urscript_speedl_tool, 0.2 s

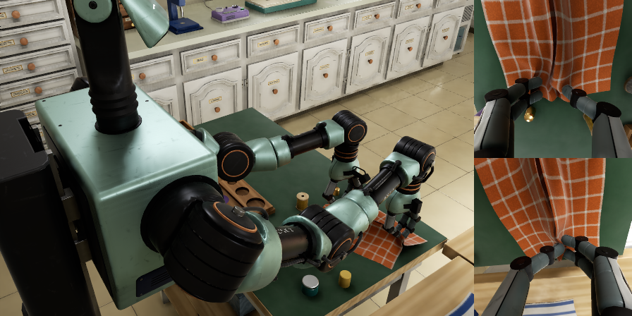R 374 780 807, 0 100 0, 86 0 50, 0, tips 0 8 141, 12 20 145, -12 21 145. L 270 797 956, 2 100 -4, -86 -1 -52, 28, tips 0 22 144, 12 -24 146, -12 -23 146. Base. Camera 827, -1 56 83, 100 2 0

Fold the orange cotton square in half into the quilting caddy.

speedl(in_tool([0.000, 0.000, 0.000, 0.00, 0.00, 0.00]), a=5) # right
rq_move(255) # right
set_thumb([0.000, 0.000, 0.000]) # right
set_index([0.000, 0.000, 0.000]) # right
set_middle([0.000, 0.000, 0.000]) # right
speedl(in_tool([0.011, 0.000, 0.033, 0.03, 0.03, -0.04]), a=5) # left
rq_move(182) # left
set_thumb([0.000, 0.000, 0.000]) # left
set_index([0.000, 0.000, 0.000]) # left
set_middle([0.000, 0.000, 0.000]) # left
set_base([0.000, 0.000, 0.00])
